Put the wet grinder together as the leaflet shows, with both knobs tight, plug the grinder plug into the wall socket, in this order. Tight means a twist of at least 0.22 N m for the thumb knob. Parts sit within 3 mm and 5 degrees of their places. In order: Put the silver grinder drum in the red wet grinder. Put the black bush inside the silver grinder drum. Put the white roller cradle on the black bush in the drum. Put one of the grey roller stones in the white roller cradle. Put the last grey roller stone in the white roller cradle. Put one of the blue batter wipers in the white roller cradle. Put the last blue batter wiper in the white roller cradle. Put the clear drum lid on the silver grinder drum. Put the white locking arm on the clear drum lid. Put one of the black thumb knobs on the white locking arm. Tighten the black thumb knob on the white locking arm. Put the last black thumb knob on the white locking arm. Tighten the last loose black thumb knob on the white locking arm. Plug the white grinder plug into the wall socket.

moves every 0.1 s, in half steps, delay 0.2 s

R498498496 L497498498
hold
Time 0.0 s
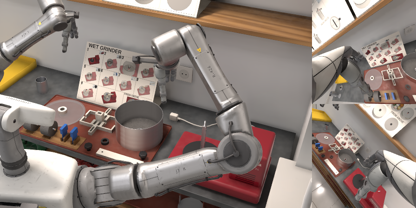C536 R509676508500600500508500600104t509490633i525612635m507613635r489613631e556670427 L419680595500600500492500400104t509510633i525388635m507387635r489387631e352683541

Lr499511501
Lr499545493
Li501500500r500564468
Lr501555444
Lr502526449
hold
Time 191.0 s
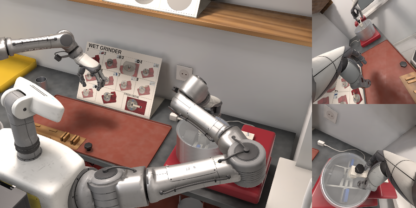C536 R553735541502600496570502572023t514523634i515578635m507547580r489544571e565691439 L433740608500600500403500525054t513484634i526415636m507414636r489456571e335683571

R485500516i501497499
R491498503i501498500
Ri501499500
Ri501500500
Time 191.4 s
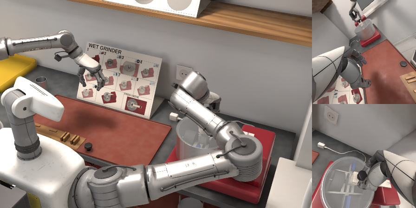C536 R552735547502600496570502572020t514524634i516573635m507547580r489544571e565692445 L433740609500600499403500525054t513484634i526415636m507414636r489456571e335683571

Ri500500499
R505498492e499494497
R514496485i499501500
R527496496
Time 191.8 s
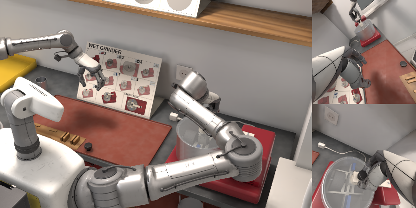C536 R552735547502600496570502572021t514524634i517575635m507547580r489544571e565692446 L433740608500600499403500525054t513484634i526415636m507414636r489456571e335683571

R535498516i499503501
R520500517
R494500506
R477500502t501508499
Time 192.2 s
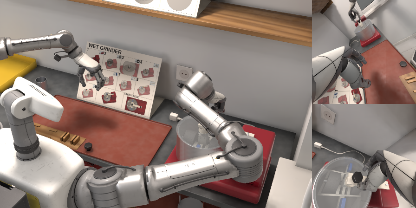C536 R558735548501600496570502572028t513517635i516577635m507547580r489544571e565692444 L432740608500600500403500525054t513484634i526415636m507414636r489456571e335683571

R471500508t502509499
R472500518t502510499
R478500524t502511499
R490500527t502512499
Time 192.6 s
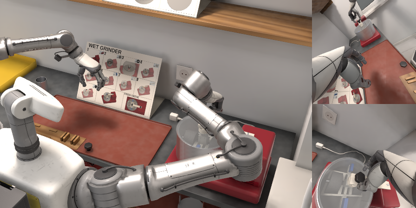C536 R554735548502600496569502572028t513518635i516578636m507547580r489544571e564692446 L433740608500600500403500525054t513484634i526415636m507414636r489456571e336683571

R498500525t502514498
R482500491t502515498
R455500447t503516498
R465498444
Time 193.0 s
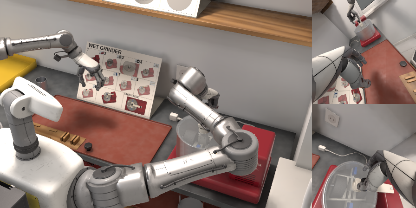C536 R551735553501600496570502572026t513520634i516578636m507547580r489544571e563693452 L432740609500600499403501525054t513484634i526415636m507414636r489456571e336683571

R497494472t499497501e502490482
R518496490t499492501
R526498489t498492501i499494499
R523498479i499493499
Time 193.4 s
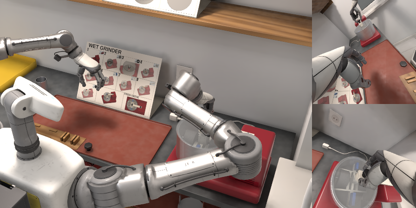C536 R547735547502600496569501572018t515530633i517583636m507547580r489544571e564691447 L432740609500600499403501525054t513484634i526415636m507414636r489456571e335683571

R517496470i499492499
R507496467t500499500i500491498
R498498470t500499500i501489498
R517498506i501488498
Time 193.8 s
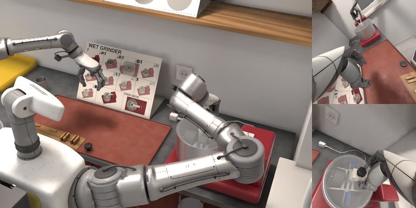C536 R552735543502600496570502572025t514524634i515583636m507547580r489544571e565691442 L433740609500600499403500525054t513484634i526415636m507414636r489456571e335683571

R542498549i501489499
R532500550
R500502522i500503501
R478500505i500505501
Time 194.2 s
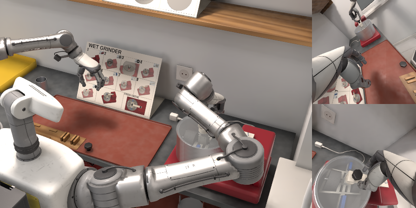C536 R557735547501600496570502572022t514521634i516573634m507547580r489544571e565691443 L432740608500600500403500525054t513484634i526415636m507414636r489456571e335683571

R470502507t501508500i500505501
R473502516t502509500
R479500525t502509499
R490500527t502511499
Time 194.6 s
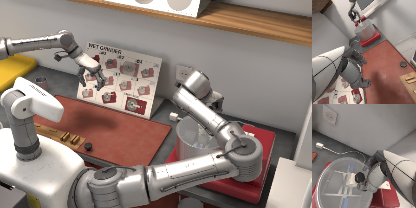C536 R554735548501600496569502572028t513518635i516577635m507547580r489544571e564692446 L433740608500600500403500525054t513484634i526415636m507414636r489456571e336683571

R498502525t502513499
R482500488t503514499
R454500446t503515498e504488472
R464498446t502509498
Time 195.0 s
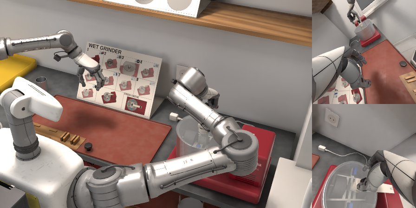C536 R551735554501600496570502572027t513519635i516578636m507547580r489544571e563693452 L432740609500600499403501525054t513484634i526415636m507414636r489456571e336683571

R497494475t500497500
R520496491t499493501
R526498489t499492501i499494499
R524498477i498495499
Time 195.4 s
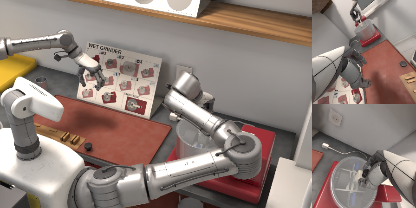C536 R547735547502600496569501572018t515530633i517582636m507547580r489544571e564691447 L432740609500600499403501525054t513484634i526415636m507414636r489456571e335683571

R517498470i499494499
R506498466i499492499
R496498469i500490499
R504498493
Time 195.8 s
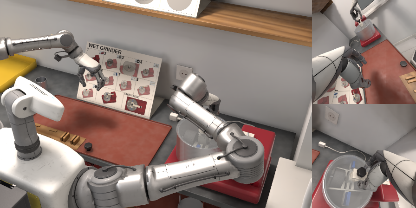C536 R552735543502600496569501572025t514524634i516584636m507547580r489544571e565691442 L433740609500600499403500525054t513484634i526415636m507414636r489456571e335683571

R515500521i501488498
R506502535i501490498
R489500531i501495499
R485500516i501498500
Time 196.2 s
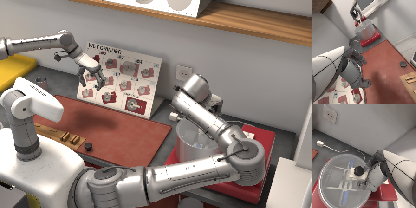C536 R554735543502600496570502572021t514523634i516574635m507547580r489544571e565691441 L433740608500600500403500525054t513484634i526415636m507414636r489456571e335683571

R491498503i501499500
Ri500500501
Ri500501500
Rt500501500
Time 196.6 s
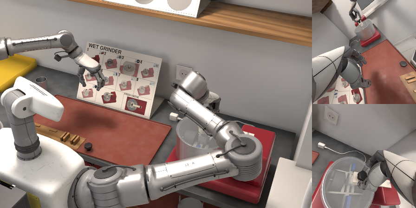C536 R552735547502600496570502572021t514523634i517574635m507547580r489544571e565692446 L433740609500600499403500525054t513484634i526415636m507414636r489456571e335683571

Rt501504500i500501500
Ri500502501
Rt501504501
Rt500501500i500499500
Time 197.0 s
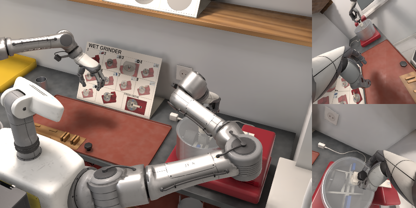C536 R552735547502600496570502572020t514525634i517575635m507547580r489544571e564692446 L433740609500600499403500525054t513484634i526415636m507414636r489456571e335683571

Rt501509498i501490498m500500499r500500499
Rt501519495i502480495m500500497r500500497
Rt502527491i503474491m500500496
Rt502527491r500500497
Rt503529491i504474491m500500497r500500497
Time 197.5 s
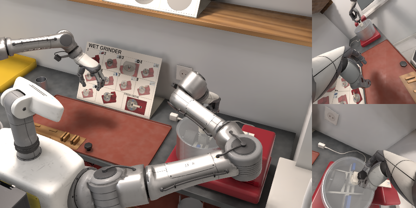C536 R552735547502600496570502572016t515528634i517573635m507547578r489544569e565692446 L433740608500600499403500525054t513484634i526415636m507414636r489456571e335683571

Rt502528491m500500497r500500497
Rt502528490m500500497r500500497
Rt502528490m500500497r500501497
R501498498500516500500t502528491m500500497r500501497
